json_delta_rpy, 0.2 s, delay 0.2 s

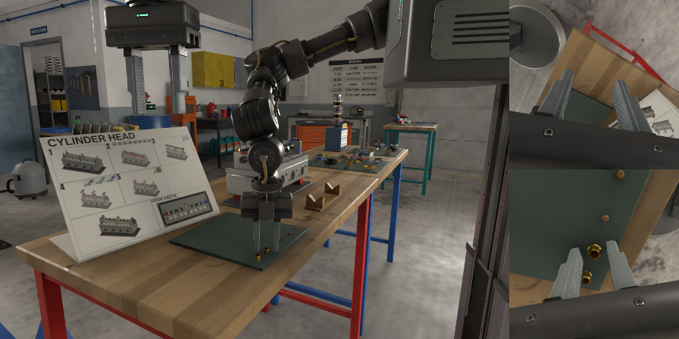R 367 2 17, 0 0 -100, -97 -25 0, 30. L 447 281 335, 0 1 -100, 100 5 0, 48. Base. Camera 196 679 343, 27 -94 -21, -96 -28 0

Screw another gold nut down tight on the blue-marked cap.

{"right": {"grip": 0.00}}
